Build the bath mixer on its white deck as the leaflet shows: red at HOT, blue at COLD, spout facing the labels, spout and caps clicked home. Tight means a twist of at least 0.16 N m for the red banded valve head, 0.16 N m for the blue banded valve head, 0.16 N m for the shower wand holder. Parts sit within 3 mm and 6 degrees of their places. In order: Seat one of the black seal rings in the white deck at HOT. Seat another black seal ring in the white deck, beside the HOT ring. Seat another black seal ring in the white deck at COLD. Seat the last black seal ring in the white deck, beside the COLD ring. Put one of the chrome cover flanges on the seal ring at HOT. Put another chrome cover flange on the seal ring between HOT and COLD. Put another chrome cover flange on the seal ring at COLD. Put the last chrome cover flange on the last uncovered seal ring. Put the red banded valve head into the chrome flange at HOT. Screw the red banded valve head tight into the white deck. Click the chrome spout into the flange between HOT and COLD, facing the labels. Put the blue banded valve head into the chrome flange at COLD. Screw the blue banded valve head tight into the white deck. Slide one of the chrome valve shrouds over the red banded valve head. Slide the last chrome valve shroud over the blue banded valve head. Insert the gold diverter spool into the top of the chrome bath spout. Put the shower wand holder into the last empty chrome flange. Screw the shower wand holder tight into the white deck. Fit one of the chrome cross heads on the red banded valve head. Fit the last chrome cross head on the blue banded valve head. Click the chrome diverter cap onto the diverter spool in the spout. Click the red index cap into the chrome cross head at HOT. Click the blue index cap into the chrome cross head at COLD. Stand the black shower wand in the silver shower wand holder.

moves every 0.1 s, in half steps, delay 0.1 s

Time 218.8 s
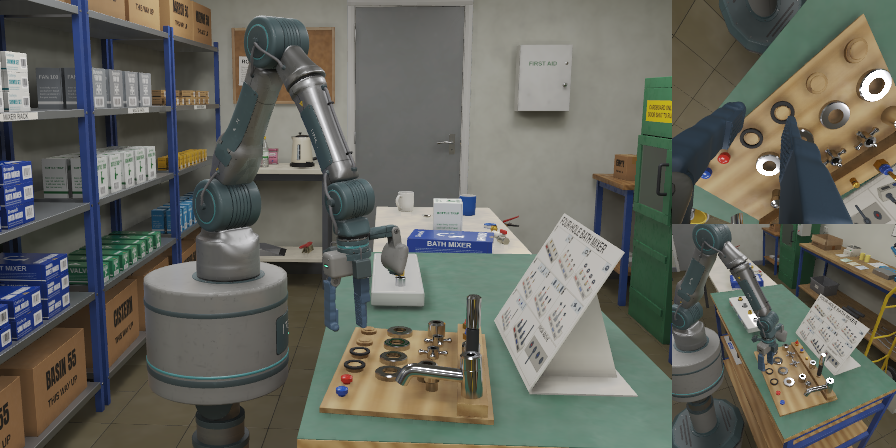C510 R512611601507600503592492539048e469470639

hold
R501502503
R516518509
R529540514
R531554515
R523554512
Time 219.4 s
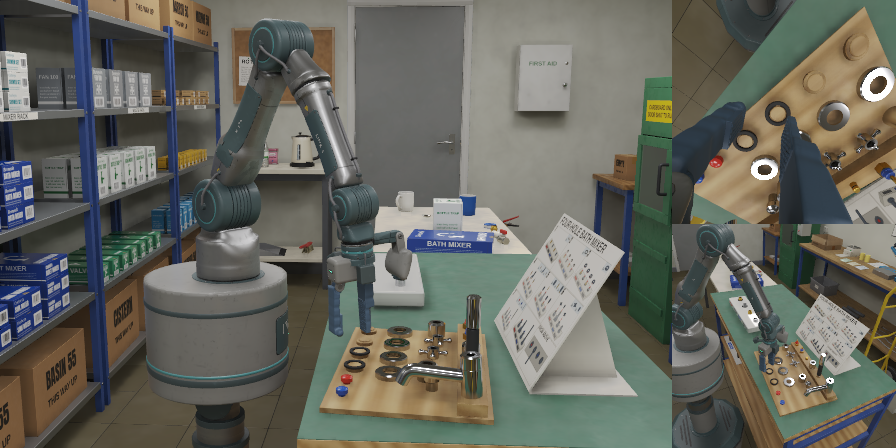C510 R516617603507600503592492539048e476474635

R509542508
R500528504
R493514501
R492504499
R494500499
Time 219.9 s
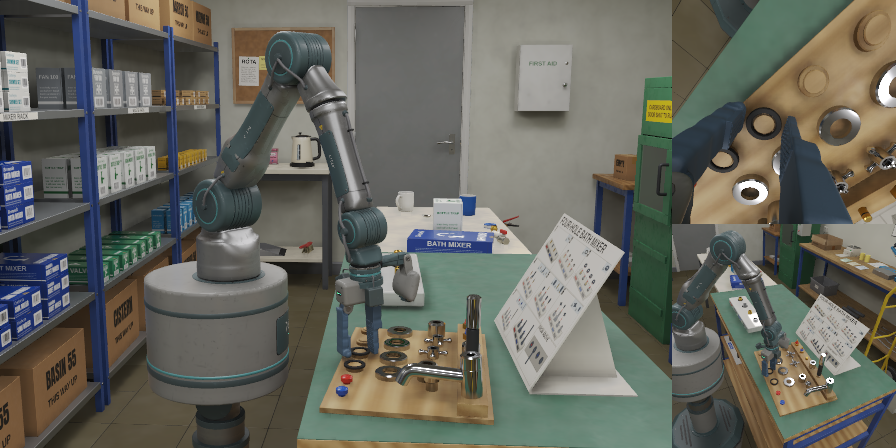C510 R517626603507600503592492539048e480478631

R497500501
hold
hold
R497498501
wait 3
R497498501
R497500501
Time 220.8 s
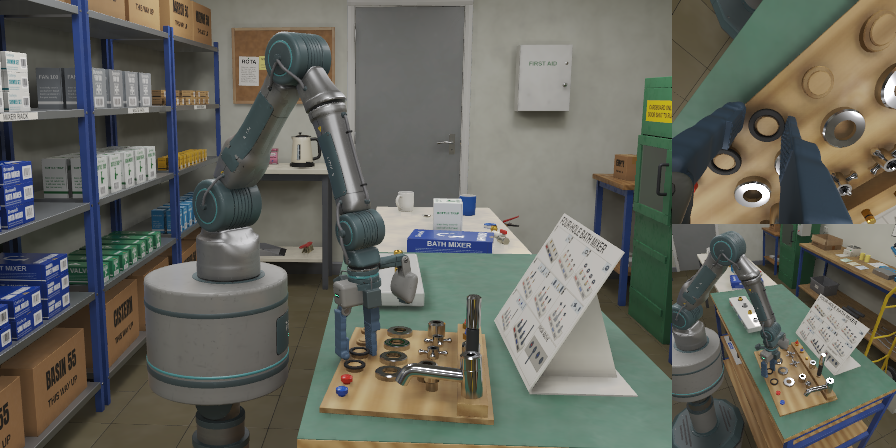C510 R517627603507600503592492539048e480479631

R497500501500500500487
hold
hold
hold
hold
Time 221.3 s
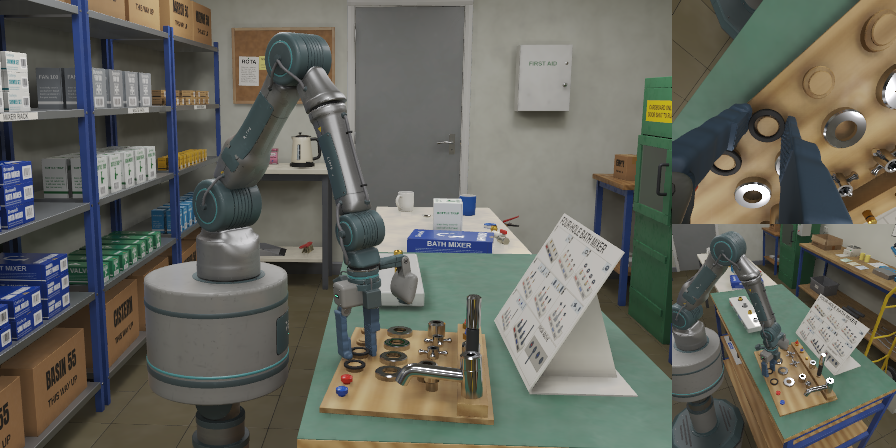C510 R517627603507600503592492539040e480479631

hold
R497496503500500500493
R497494503500500500504
R499492502
R499490502
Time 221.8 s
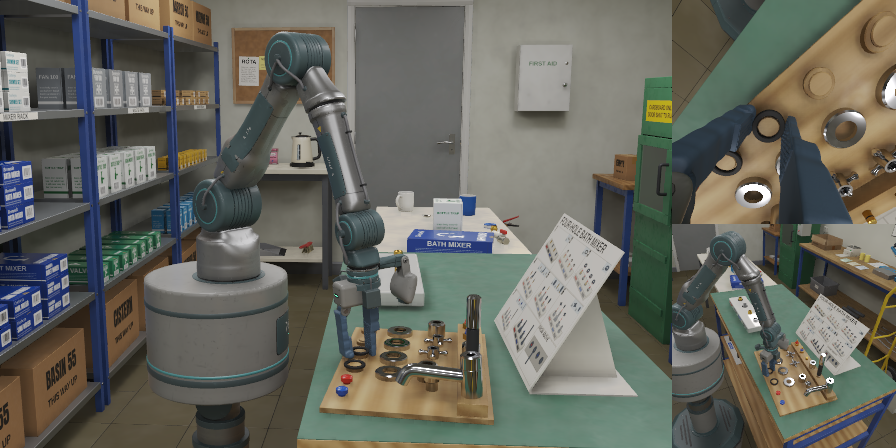C510 R517627603507600504592492539036e480479631

R499488502
R499490502
hold
hold
R499490502
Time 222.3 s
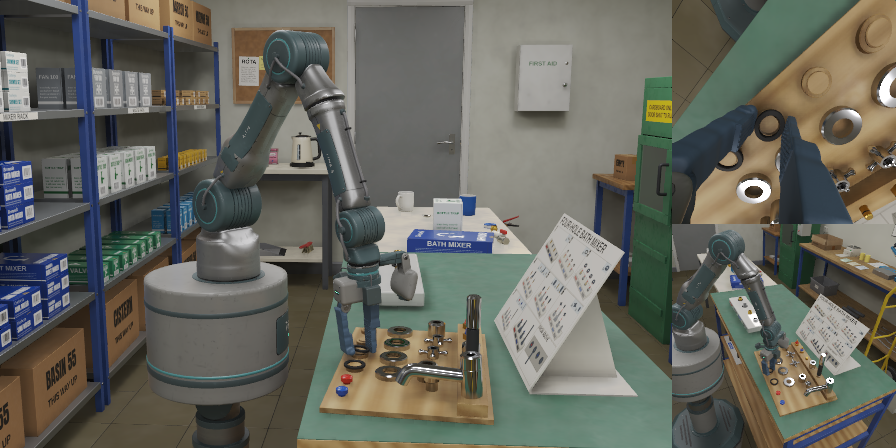C510 R517625603507600503592492539035e479478632

R499484502
R497482501
R497486503
hold
R499496502
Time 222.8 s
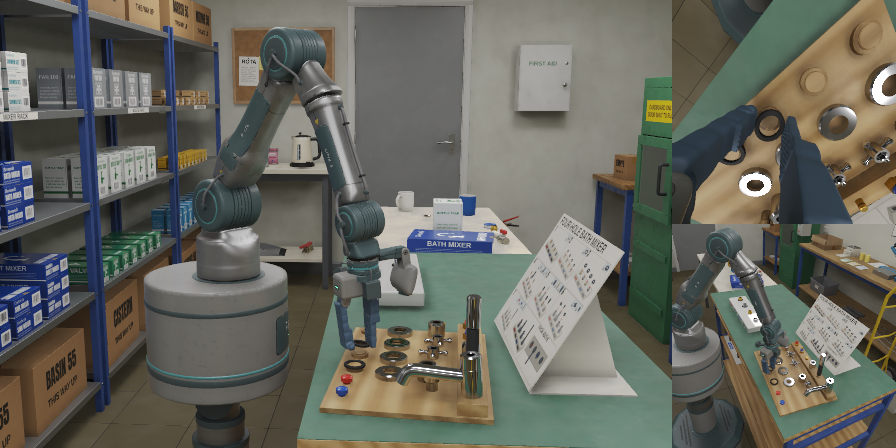C510 R517622603507600503592492539035e478476633

hold
hold
R500482511
R503470523
R507464544
R511470566501500498500
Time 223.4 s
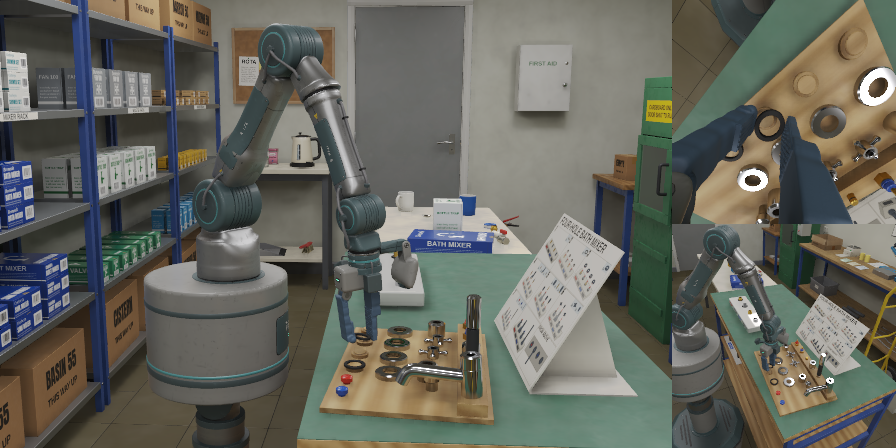C510 R518618608507600503592492539035e476473638

R515476587
R519480597502500496500
R520484602
R519486604
R518486605503500497500
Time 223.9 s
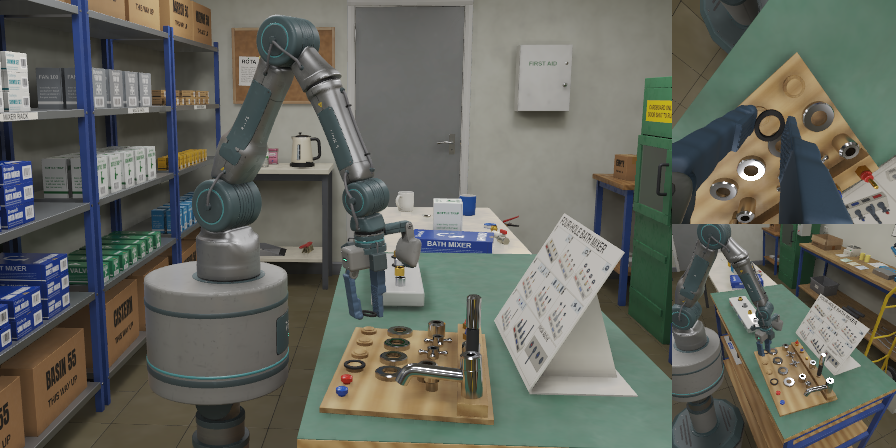C510 R522613632509600503592491539035e474468653

R520484606
R521484604503500497500
R519486604
R519486604503500497500
R521486604
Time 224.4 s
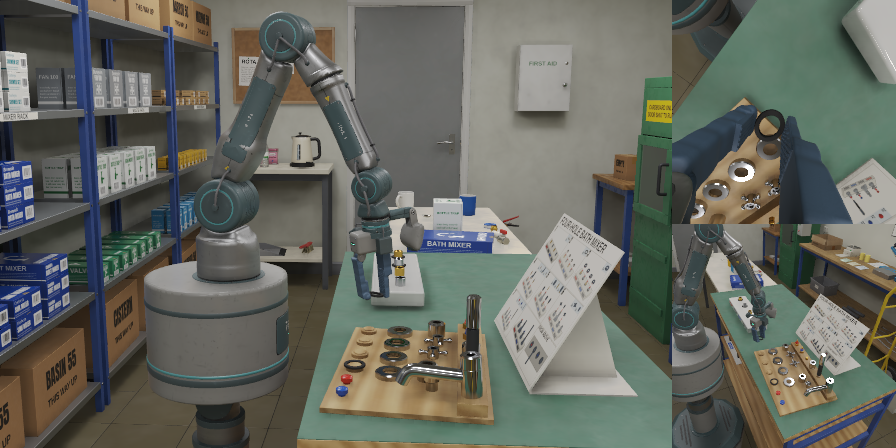C510 R528610659510599504592489539035e473465666

R521486604503500497500
R521486604503500497500
R519484604504498495500
R519484604
R519486604503500497500
